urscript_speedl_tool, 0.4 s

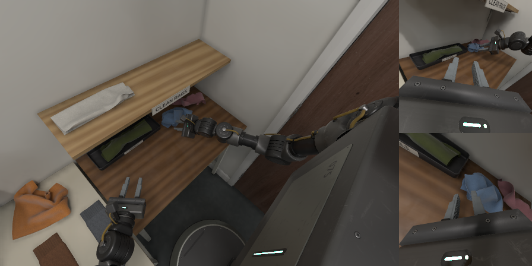R -12 795 585, -64 62 46, 14 -50 86, 27. L -147 676 236, 1 21 98, 100 0 -1, 32. Camera 868, 11 82 56, 99 -13 0

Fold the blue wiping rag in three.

speedl(in_tool([0.011, -0.021, 0.038, -0.18, -0.38, -0.45]), a=5) # right
rq_move(192) # right
speedl(in_tool([0.000, 0.000, 0.000, 0.00, 0.00, 0.00]), a=5) # left
rq_move(180) # left
